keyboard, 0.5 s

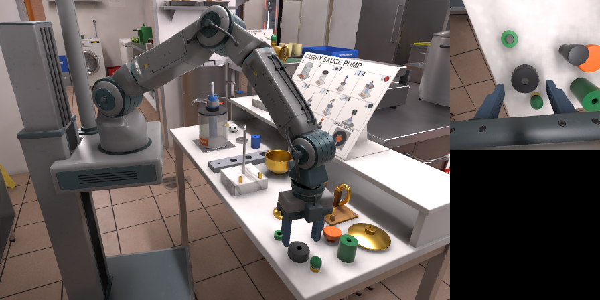R 173 472 551, 0 100 0, 97 0 24, 63. Base. Camera 527, 0 41 91, 100 0 0

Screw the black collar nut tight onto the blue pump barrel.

> f8
